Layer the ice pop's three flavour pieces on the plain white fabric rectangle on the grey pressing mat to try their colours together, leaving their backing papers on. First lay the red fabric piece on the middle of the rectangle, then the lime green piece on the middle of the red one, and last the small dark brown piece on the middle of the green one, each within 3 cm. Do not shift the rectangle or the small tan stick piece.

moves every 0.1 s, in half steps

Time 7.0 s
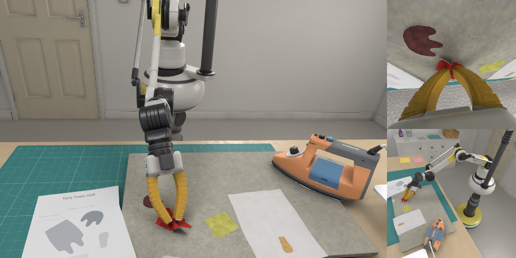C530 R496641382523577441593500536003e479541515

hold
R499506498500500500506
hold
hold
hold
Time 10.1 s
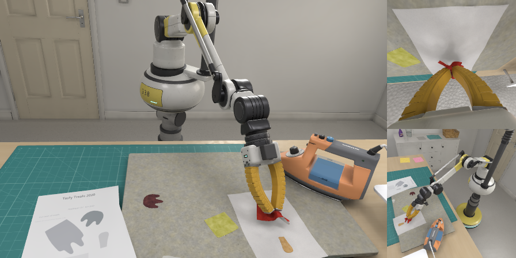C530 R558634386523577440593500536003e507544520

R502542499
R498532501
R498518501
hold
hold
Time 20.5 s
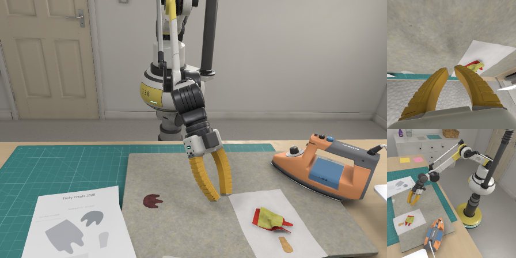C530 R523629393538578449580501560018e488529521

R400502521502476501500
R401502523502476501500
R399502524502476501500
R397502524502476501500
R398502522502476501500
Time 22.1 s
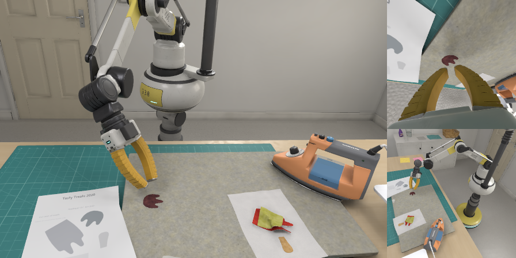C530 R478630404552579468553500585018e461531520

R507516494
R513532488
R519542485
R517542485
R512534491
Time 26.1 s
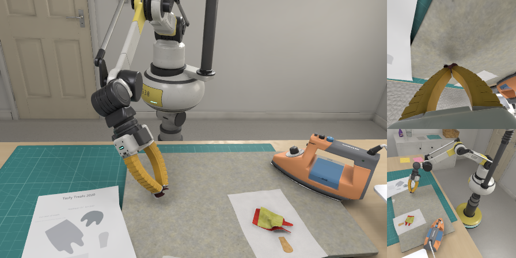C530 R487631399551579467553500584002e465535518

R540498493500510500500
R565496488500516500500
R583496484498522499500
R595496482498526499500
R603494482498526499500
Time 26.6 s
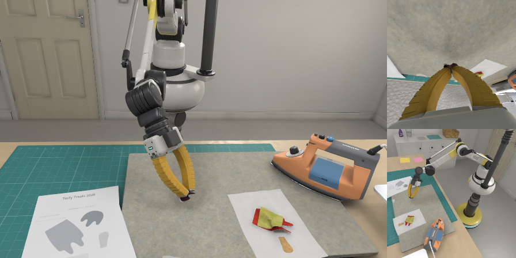C530 R506630395545579458568500574002e475531519

R602494480498526499500
R600496481498526499500
R602494480498526499500
R601494483498526499500
R601494483498526499500
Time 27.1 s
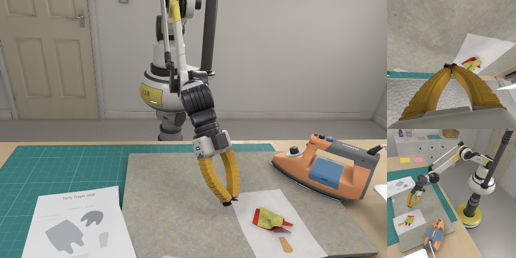C530 R533629390535578448583500556002e491531520

R599496481498526499500
R600498481498528499500
R595504482498526499500
R579520487498520499500
R553536490498514499500
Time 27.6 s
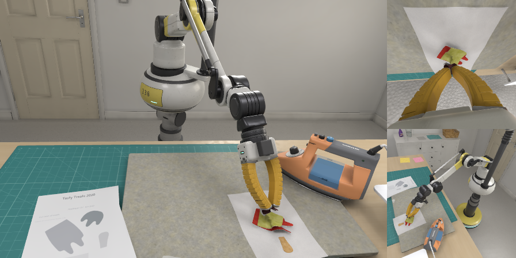C530 R556631386524577441593500537002e505540521

R528544495
R512544499
R502538499500500500500
R500528500
R500516500
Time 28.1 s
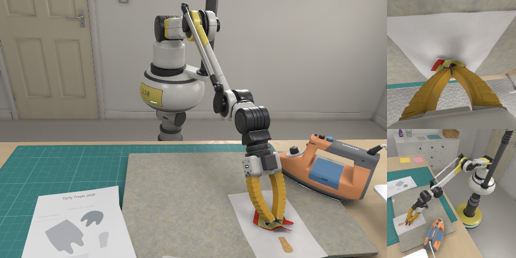C530 R559640385523576440594500535002e508549519

hold
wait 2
R500500500500500500518
hold
hold
R500502500
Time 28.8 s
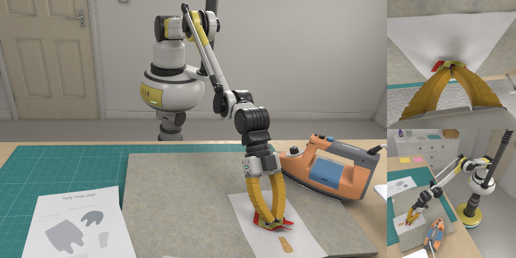C530 R559640386523576440594500535007e508550519

hold
hold
R500502500500500500505
R500500500
R500500500500500500505
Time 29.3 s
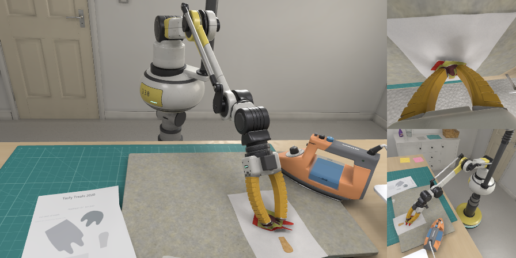C530 R559640386523576440593500535031e508549519

R502498499503500495500
R504498501504500491500
R504496501503500489500
R504496501504500491500
R502496501504500493500
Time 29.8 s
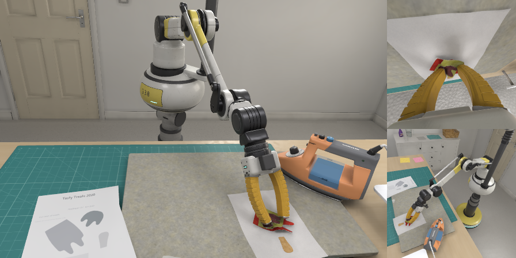C530 R560639386528576442593492535032e507549519

R500496500501500498500
R500488500
R502480499499500504500
R500476500497500505500
R500478500497500505500
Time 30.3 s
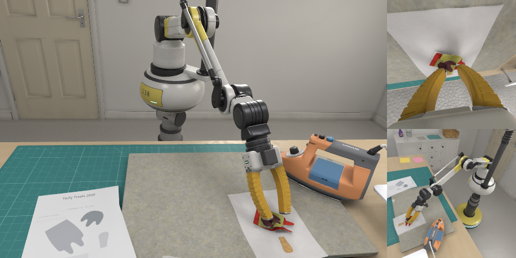C530 R560635386527576441593494535032e507546519

R500486500499500504500
R500494500
hold
hold
R499482502500500500540
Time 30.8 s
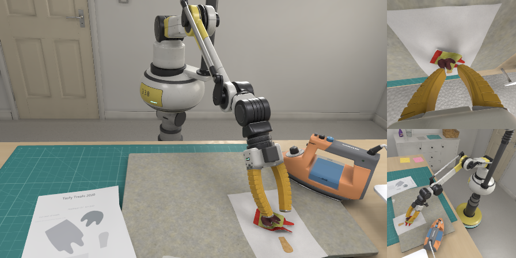C530 R560634386526577441593496535032e508545520

R496460509498500501540
R490436525499500502540
R484422542499500502540
R481422551499500504540
R481426551499500504540
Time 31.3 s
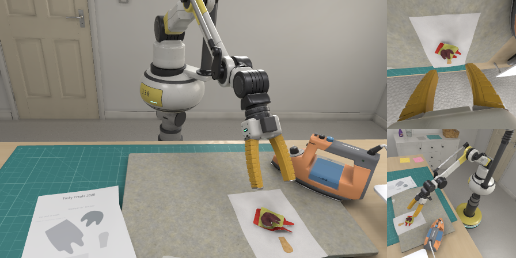C530 R556616395524577440594498535072e506527527

R486444539499500504539
R491460527
R495482514
hold
hold
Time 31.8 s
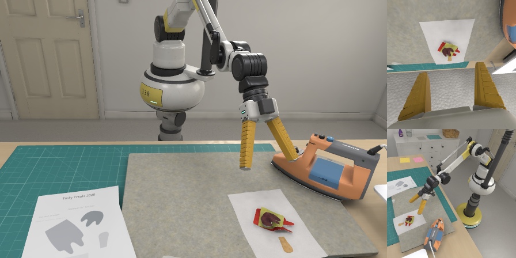C530 R555609400523577440594500535111e504517533

hold
R500498500
hold
hold
hold
hold
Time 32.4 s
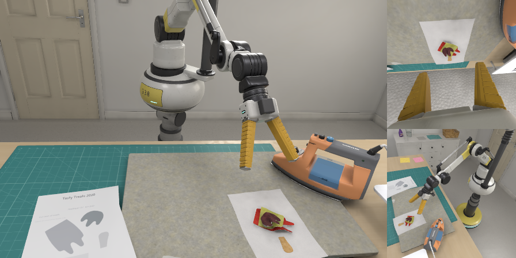C530 R555609400523577440594500535111e504517532

hold
hold
hold
hold
hold
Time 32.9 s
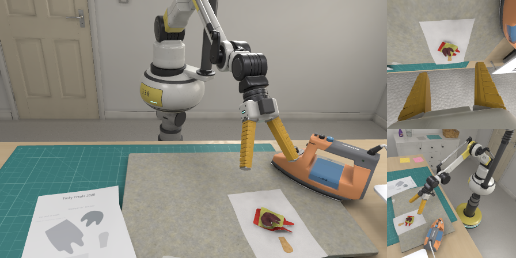C530 R555609400523577440594500535111e504517532

done
